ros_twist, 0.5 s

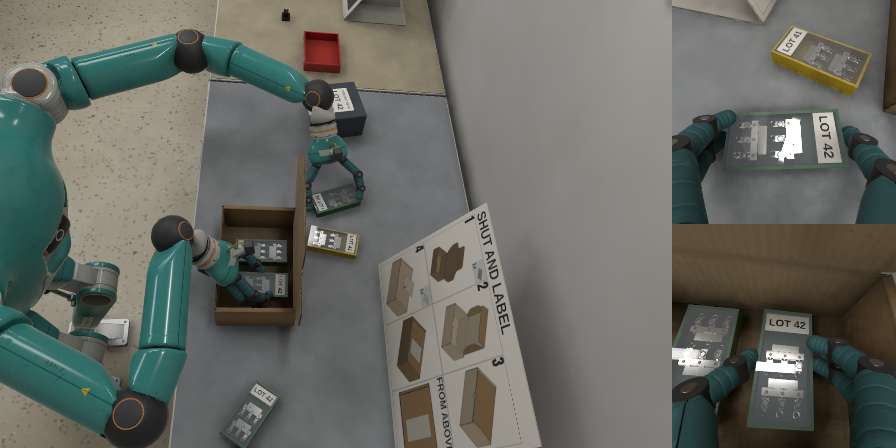R 560 -99 30, 66 -2 -75, 10 -99 12, 46, tips 0 -32 145, 12 30 147, -12 32 147. L 724 123 22, 24 -62 -74, -95 -29 -7, 106, tips 0 65 146, 12 -54 146, -12 -62 146. Base. Camera 559 -571 1045, 13 52 -85, 99 -4 13

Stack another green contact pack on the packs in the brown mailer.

right_twist: {linear: {x: 0.000, y: 0.000, z: -0.002}, angular: {x: 0.00, y: 0.00, z: 0.00}}
right_gripper: {position: 0.059}
right_thumb: {thumb_x: 0.000, thumb_y: -0.034, thumb_z: 0.004}
right_index: {index_x: 0.000, index_y: 0.030, index_z: 0.003}
right_middle: {middle_x: 0.000, middle_y: 0.033, middle_z: 0.004}
left_twist: {linear: {x: 0.000, y: 0.000, z: 0.000}, angular: {x: 0.00, y: 0.00, z: 0.00}}
left_gripper: {position: 0.086}
left_thumb: {thumb_x: 0.000, thumb_y: -0.044, thumb_z: 0.002}
left_index: {index_x: 0.000, index_y: 0.031, index_z: 0.000}
left_middle: {middle_x: 0.000, middle_y: 0.036, middle_z: 0.002}
cmd_vel: {linear: {x: 0.000, y: 0.000}, angular: {z: 0.000}}
